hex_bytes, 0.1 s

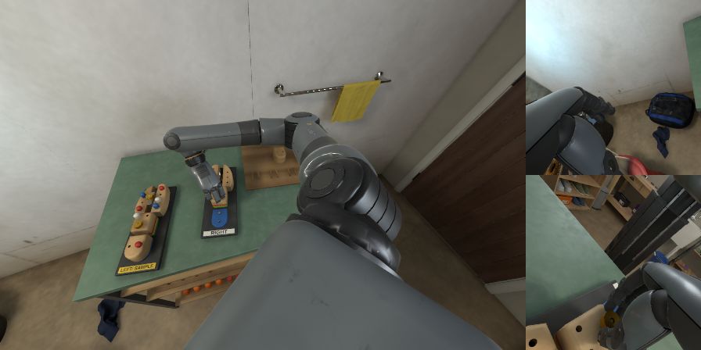R -169 538 363, 1 100 0, 56 0 -83, 20, tips 17 28 124, 25 65 125, 6 65 125, -13 41 66. L -559 273 -204, 0 100 0, 79 0 -61, 96, tips 17 13 122, 29 -106 123, 6 -107 125, -18 -107 121. Base. Head -52 50. Camera 629, 0 77 64, 100 0 0

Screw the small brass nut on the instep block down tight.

8008008007FE803840F448037EF802800800800800813802800800800800800800800800800000800800800800800800800800800800800800800800800800800
